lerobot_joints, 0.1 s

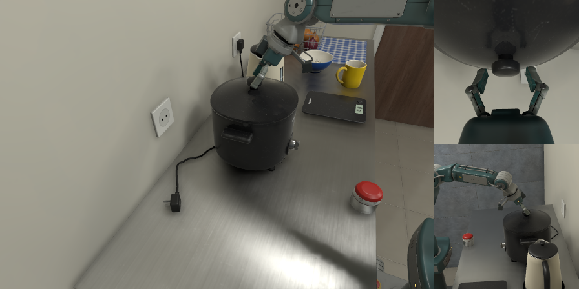R joints 17 22 75 18 58 -39, 626 -135 246, 48 12 -87, -26 97 0, 56. Camera 439 478 572, 35 -67 -66, -91 -41 -6
{"j1.pos": 17.5, "j2.pos": 22.3, "j3.pos": 75.4, "j4.pos": 18.3, "j5.pos": 57.5, "j6.pos": -38.9, "grip.pos": 80}

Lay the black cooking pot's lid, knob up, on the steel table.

{"j1.pos": 17.3, "j2.pos": 22.8, "j3.pos": 75.5, "j4.pos": 18.3, "j5.pos": 57.0, "j6.pos": -38.9, "grip.pos": 80}
